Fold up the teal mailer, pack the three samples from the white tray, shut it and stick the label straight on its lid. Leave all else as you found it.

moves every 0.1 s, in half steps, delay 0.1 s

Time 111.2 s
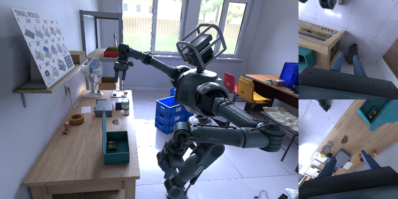C523 R455581539486599502457496410075e499554597 L526638389482598506516509402030e611580380

R490416557500516497497e541432503
R495444572499520499500e536460520
R498472589499524499500e538480539
R500492605497528497500e537496551
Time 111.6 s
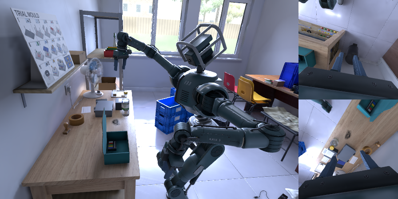C523 R453566552489599502445495417072e507541599 L526639389482598506516509402030e611580380

R502498609498530496495e534504551
R503500610498530496500e535502547
R502500612500530497497e534504543
R503500610499530499500e528512540
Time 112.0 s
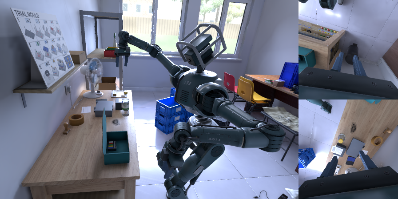C523 R453566576492600502428496431064e515540610 L526638389482598506516509402030e611580380

R502500609498530496500e521518533
R502498609498530496500e518514528
R502500609498530496495e518510522
R503500610498530496500
